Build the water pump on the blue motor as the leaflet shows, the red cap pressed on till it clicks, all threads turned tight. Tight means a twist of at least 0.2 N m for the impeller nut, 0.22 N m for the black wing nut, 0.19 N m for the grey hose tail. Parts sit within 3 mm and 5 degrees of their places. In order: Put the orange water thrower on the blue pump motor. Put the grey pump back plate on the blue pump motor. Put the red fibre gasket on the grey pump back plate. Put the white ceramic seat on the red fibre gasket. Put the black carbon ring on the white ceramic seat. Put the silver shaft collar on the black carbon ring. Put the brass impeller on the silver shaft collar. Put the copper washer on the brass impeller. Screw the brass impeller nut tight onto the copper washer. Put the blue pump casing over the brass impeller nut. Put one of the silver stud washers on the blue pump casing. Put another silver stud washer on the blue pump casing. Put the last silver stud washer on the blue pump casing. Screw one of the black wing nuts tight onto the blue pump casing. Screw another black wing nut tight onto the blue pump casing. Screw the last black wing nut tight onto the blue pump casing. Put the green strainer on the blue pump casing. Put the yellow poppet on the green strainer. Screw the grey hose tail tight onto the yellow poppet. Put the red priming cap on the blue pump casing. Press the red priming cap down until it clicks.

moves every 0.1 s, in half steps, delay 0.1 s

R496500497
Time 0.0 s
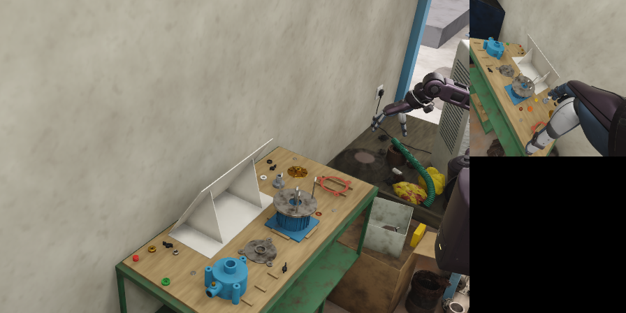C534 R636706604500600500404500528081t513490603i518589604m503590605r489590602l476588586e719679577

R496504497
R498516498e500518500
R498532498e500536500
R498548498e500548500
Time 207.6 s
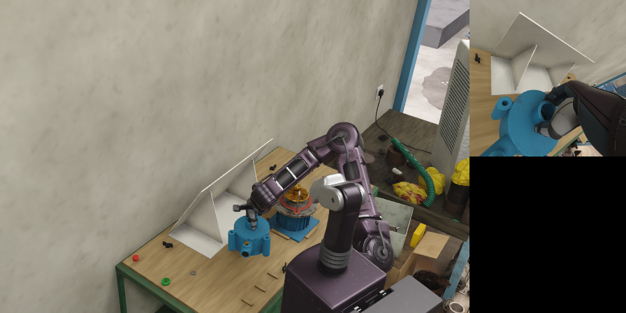C534 R526759551500600500487500599031t512516604i521560605m504559605r491535547l482535543e586678537

R552430569500458500500e639564510
R553430567500458500500e618558498
R553432565500458500500t504538484i496480493r500501499e596550489
R551434565500458500500e574542487
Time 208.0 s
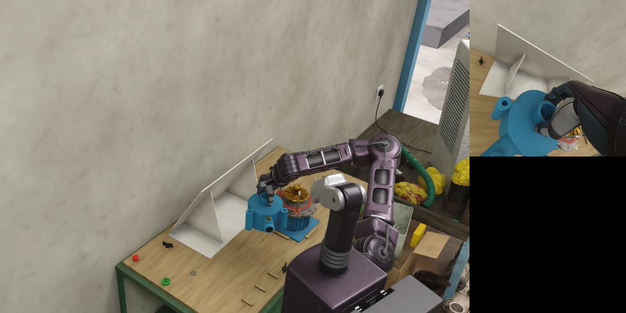C534 R537746566500600500459500591031t512516604i521560605m504559605r491535547l482535543e614689540

R551438566500458500500e555532488
R553448567500458500500e541524489
R553458567502458500500e526518493
R551472565502458498500e513518498
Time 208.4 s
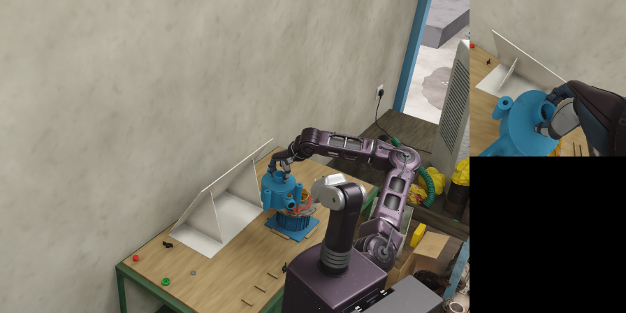C534 R548735580500600499435500576031t512516604i519560605m504559605r491536547l482535542e626696537

R551478566502458498500e499512504
R551484565500458498500
R551486565500460498500
R545486555500464498500
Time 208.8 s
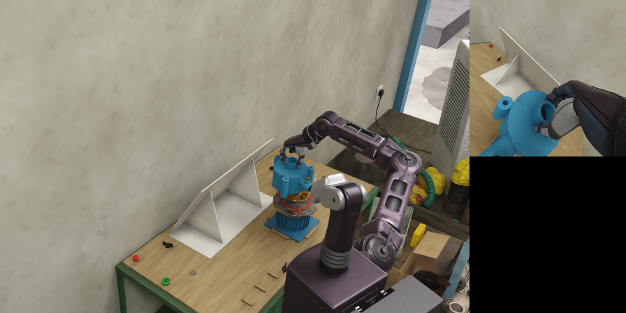C534 R558732594500600499416500554031t512516604i519560605m504559605r491536547l482535542e626699538

R538486548502468500500e458498519
R528486534502474500500e461498513
R520488524502482498500e463498511
R510490510e477502506
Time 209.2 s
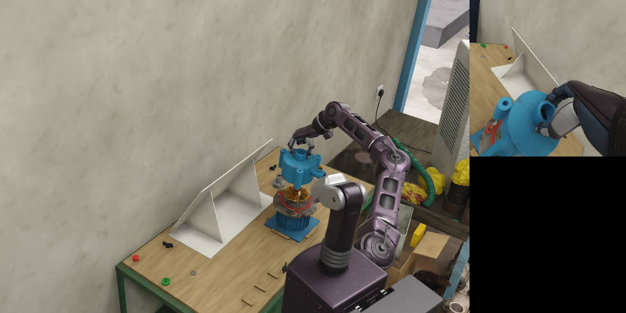C534 R566731605499600500406499534031t512515604i519560605m504559605r491536547l482535542e619700542

Re487498504
R501492494500500500500
hold
R499492494500500498500
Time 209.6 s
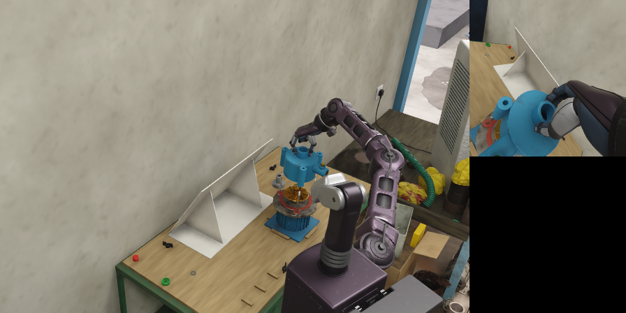C534 R568731607499600500405500531031t512516604i519560605m504559605r491536547l482535542e616700543

R497498493496500497500
R495508495488500498500
R497512495486500499500
R497510495t503538484m501483493
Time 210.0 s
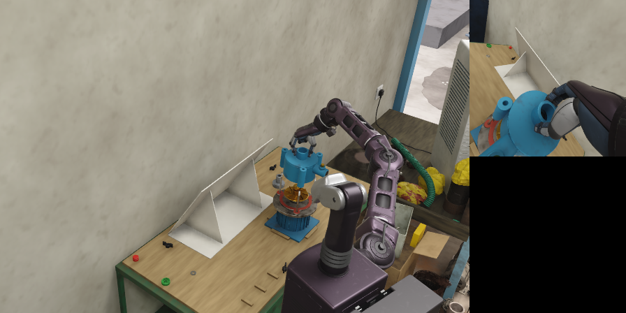C534 R568732607500600497405501530031t512516604i519560605m504559605r491536547l482535542e614700543

R499502494
R501496492
hold
R499492494
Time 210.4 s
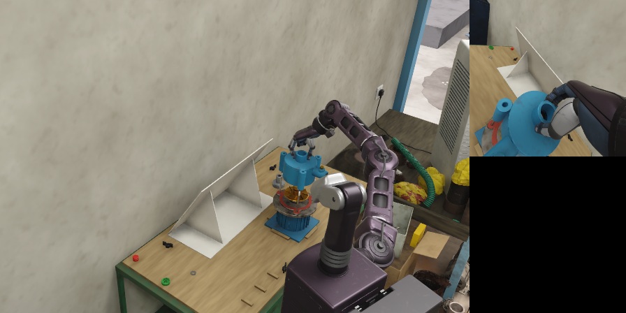C534 R567734607500600493405502530031t511516604i519560605m504559605r491536547l482535542e613702544

hold
hold
hold
R500490492
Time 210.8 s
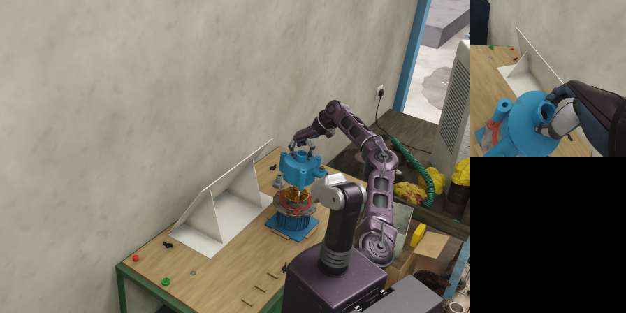C534 R567735607500600493405502530031t511516604i519560605m504559605r491536547l482535542e613702544

R500490490
hold
R500492492498502500500
hold
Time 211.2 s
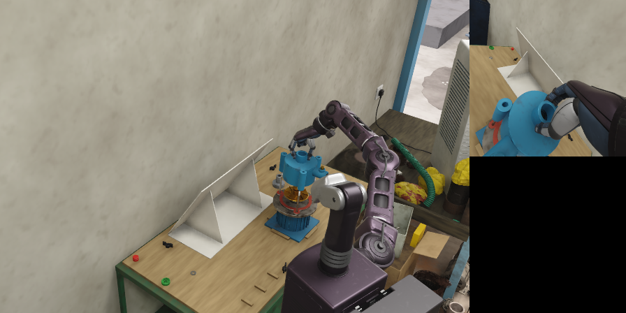C534 R567734607500600493405502530031t511516604i519560605m504559605r491536547l482535542e614702544

hold
R499494494498502500500
R499496494496506499500
R499496494496506499500
